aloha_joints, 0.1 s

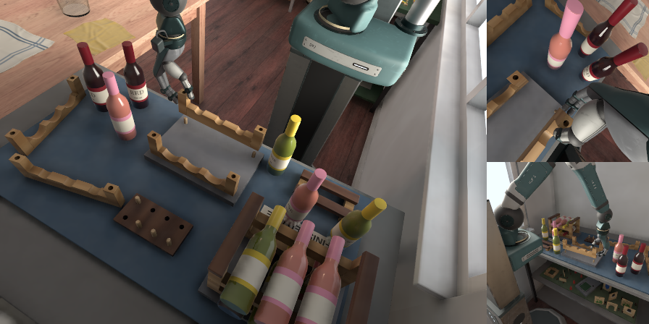R joints 42 36 114 30 46, 401 -259 930, -2 60 -80, 3 -80 -60, 36, tips 15 21 124, 23 72 125, 7 72 125. Torso joints 718. Base. Camera 839 97 1427, -56 -19 -81, -49 86 13
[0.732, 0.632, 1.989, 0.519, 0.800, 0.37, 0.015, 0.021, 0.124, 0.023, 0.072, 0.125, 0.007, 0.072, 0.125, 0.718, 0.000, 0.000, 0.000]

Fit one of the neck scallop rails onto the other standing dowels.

[0.731, 0.645, 1.986, 0.510, 0.801, 0.22, 0.015, 0.025, 0.123, 0.024, 0.070, 0.125, 0.007, 0.070, 0.125, 0.718, 0.000, 0.000, 0.000]
